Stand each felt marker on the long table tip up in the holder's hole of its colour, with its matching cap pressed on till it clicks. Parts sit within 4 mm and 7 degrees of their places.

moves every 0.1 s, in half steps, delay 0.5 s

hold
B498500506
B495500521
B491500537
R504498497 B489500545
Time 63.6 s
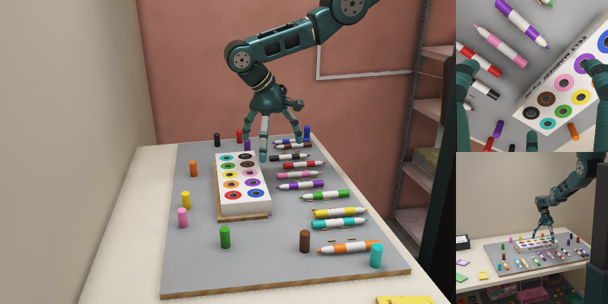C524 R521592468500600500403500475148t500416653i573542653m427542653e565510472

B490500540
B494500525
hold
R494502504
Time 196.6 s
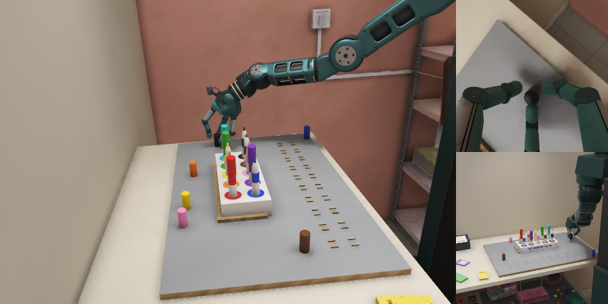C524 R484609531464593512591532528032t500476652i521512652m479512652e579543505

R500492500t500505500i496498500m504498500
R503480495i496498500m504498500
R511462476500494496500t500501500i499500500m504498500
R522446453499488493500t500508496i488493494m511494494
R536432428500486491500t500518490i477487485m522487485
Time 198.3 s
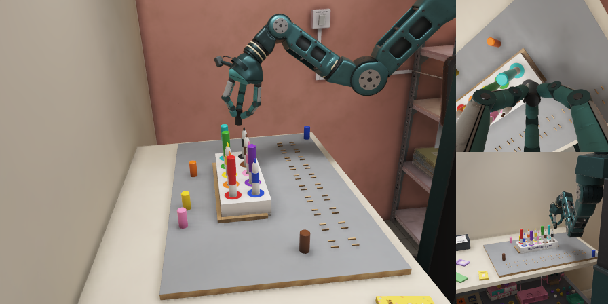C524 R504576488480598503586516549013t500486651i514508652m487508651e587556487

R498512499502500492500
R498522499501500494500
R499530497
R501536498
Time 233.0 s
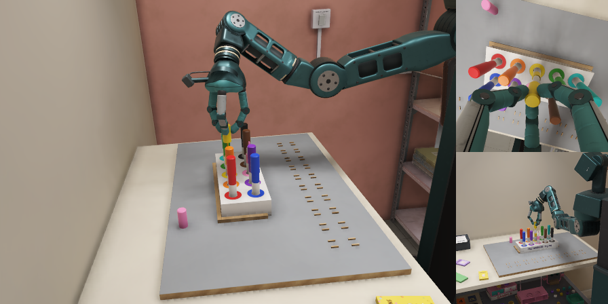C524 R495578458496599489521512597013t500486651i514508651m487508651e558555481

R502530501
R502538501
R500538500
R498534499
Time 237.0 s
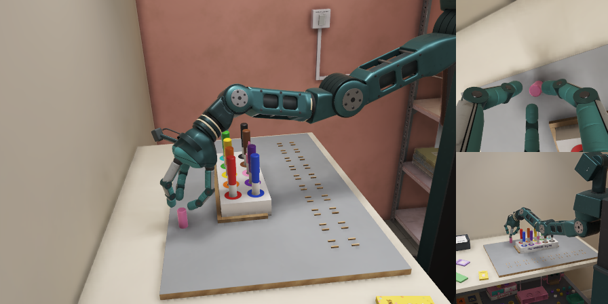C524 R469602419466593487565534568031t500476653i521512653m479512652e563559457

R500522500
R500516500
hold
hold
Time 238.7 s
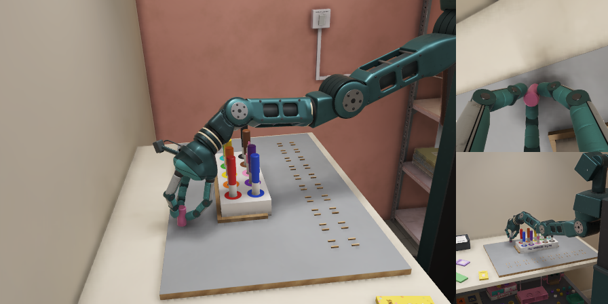C524 R468608419465593487565534568018t500484653i515508654m484509654e563560457

R502478501i471484478m531483477e503484499
R500464500i471484478e501468498
R500452500502500501500e501464498
R500452500e501464498
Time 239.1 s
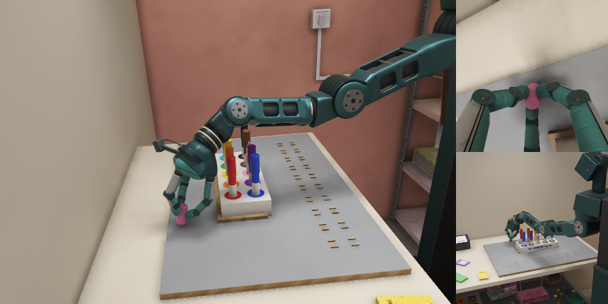C524 R468608419465593487565534568013t500487650i513507652m485509652e563560457

R501462498e501464498
R500466500e500464500
R500466500e500464500
R500466500i470485477m531483476e500464500
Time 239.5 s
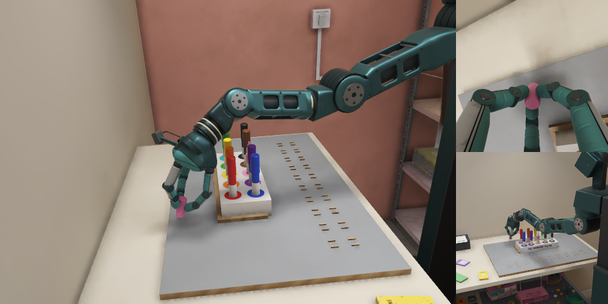C524 R468601419464593488565534568013t500487651i513507652m485509652e564554457

R500466500i470485477m531483476e502464501
R500464500i470485477m531483476e502464501
R502464501i470485478m531483476e502464501
R500466500i470485478m531483476e502460501
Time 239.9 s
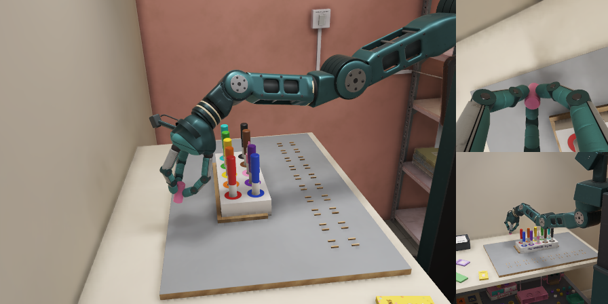C524 R468592419464593488565534568013t500487651i513507652m485509652e564546457

R500474500t500519489i470485478m532483476e500462500
R500488500i470485478m532483476e502478501
Ri470485478m532483476
R500500500i470485478m532484476
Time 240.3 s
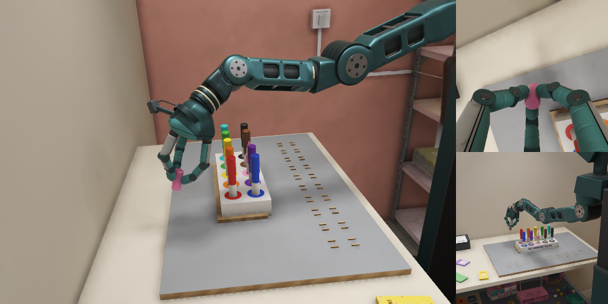C524 R468584419464593488565534568013t500487651i513507652m485509652e564538457

Ri470486478m532484476
Ri470486478m532484476
R501498503i470486478m532484476
R514492522499496493500i470486478m532484476
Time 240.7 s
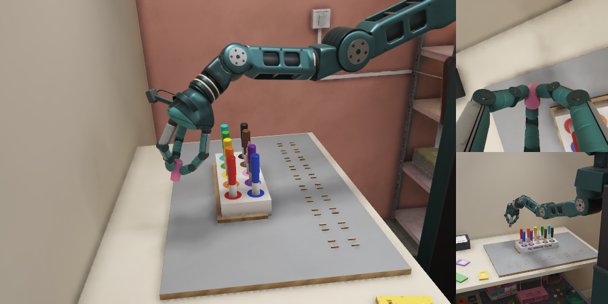C524 R468581419464593488565534568013t500487651i513507652m485509652e564533457

R531486547500492487500i470486478m532484476
R546480577500486482500i469486477m532484475
R561474597500480480500i469486477m532484475
R573470605501474483500i469486477m532484475
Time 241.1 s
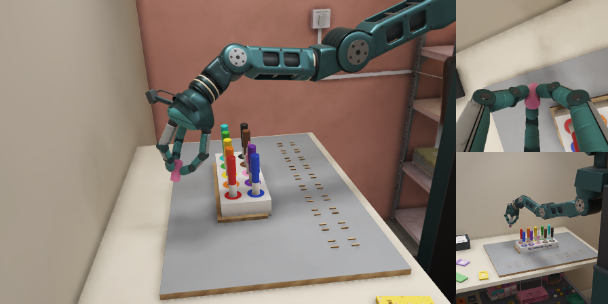C524 R468581419464593488565534568013t500487651i513507652m485509652e564533457

R581474602504472486500i469486478m532484476
R590484591507468490500i469487478m532484476
R599496577508466493500i469487478m532484476
R590506558508468497500i469487477m532484475
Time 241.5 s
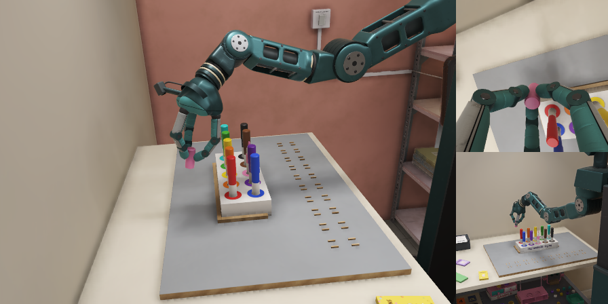C524 R478577434476596485561527575013t500487651i513507652m485509652e566542467

R573510538508472502500i469487477m532484475
R542508519504482500500i469487477m532485475
R514504504501492498500i469487478m532485476
R501500498501498498500i469487478m532485476
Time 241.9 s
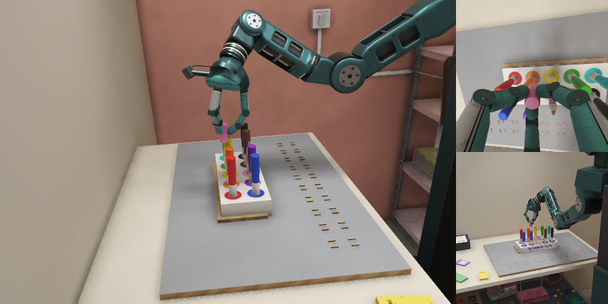C524 R498573454486598485544520588013t500487651i513507652m485509652e571553479

R498500499t500518490i469487478m532485476
R500500500501500498500i469487477m533485475
R498500499504500495500i469487477m533485475
R495502496505500494500i469487478m533485476
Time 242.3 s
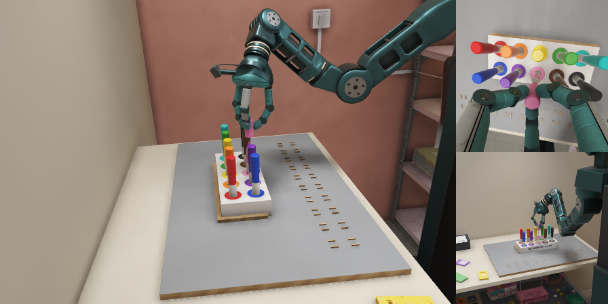C524 R508575459487598486531517594013t500487651i513507652m485509652e575559482

R497508496505500494500i469487477m532485476
R499518497i468487477m533485475
R501524498i468487477m533485475
R502530501i468487477m533485475
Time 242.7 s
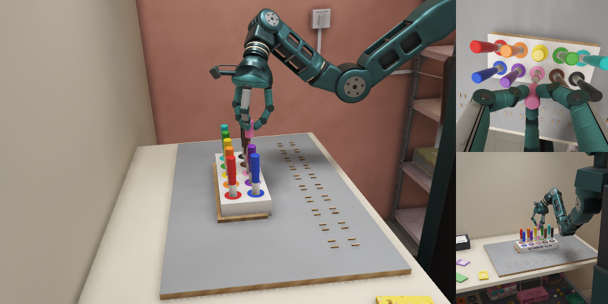C524 R508575459489599488531515594013t500487651i513507652m485509652e575558482

R500534500i468487477m532485475
R497536501i468488477m533485475
R500538500i468488477m533485475
R500536500i468488477m533485475
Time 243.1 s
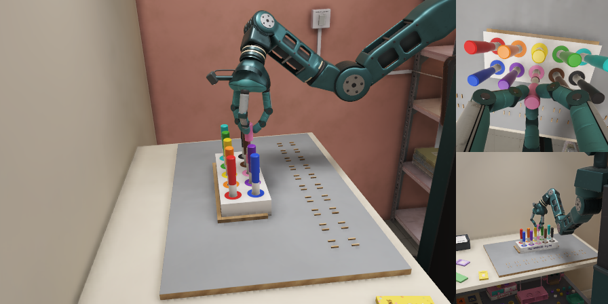C524 R508578459492599490531512594013t500487651i513507652m485509652e574557481

R500532500t500517490i468488477m533485475
R502538501i469488478m532485476
R502540501t500521487m529483479
R499536502
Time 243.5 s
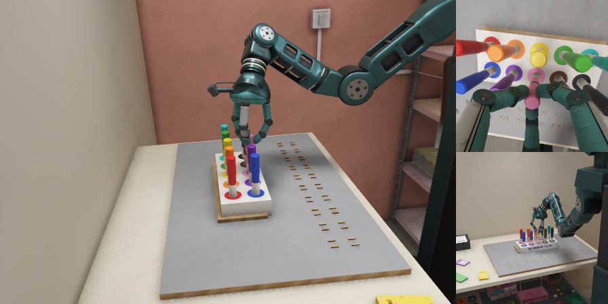C524 R508586459492599490531512594013t500487651i513507652m485509652e577560481

R499522502
R500506500
R501494498
R501484498
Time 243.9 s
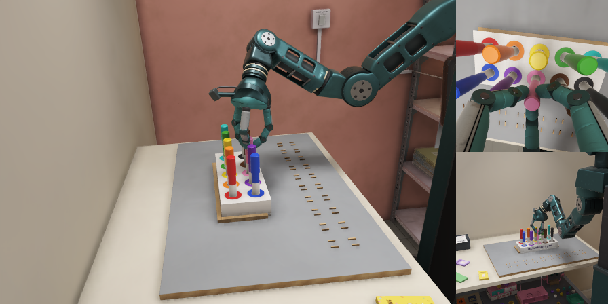C524 R508587459489599490531513594013t500487650i513507650m485509651e578561481

R500484500
hold
R500496500
hold
